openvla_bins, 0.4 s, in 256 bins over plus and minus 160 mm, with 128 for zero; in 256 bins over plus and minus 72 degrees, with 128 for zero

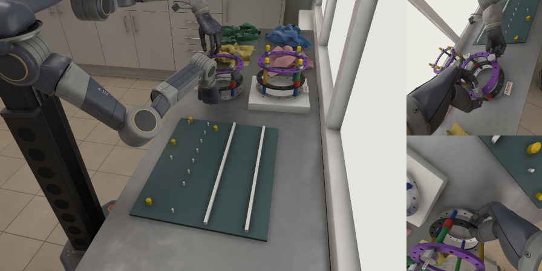R 53 -176 1176, 20 -34 92, -2 94 35, 0, tips 15 39 123, 24 54 125, 6 53 126, -10 43 56, -22 42 51. L 24 -343 1237, 4 78 62, -62 -47 63, 35, tips 15 -22 124, 24 -72 126, 6 -72 125, -10 -40 66, -22 -40 59. Base. Camera 641, -4 -79 -62

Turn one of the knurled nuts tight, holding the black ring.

128 128 128 128 128 128 0 128 128 128 128 128 128 128 128 128 128 128 128 128 128 128 128 128 128 125 79 90 93 128 128 128 128 128 128 128 128 128 128 128 128 129 129 129 128 128 128
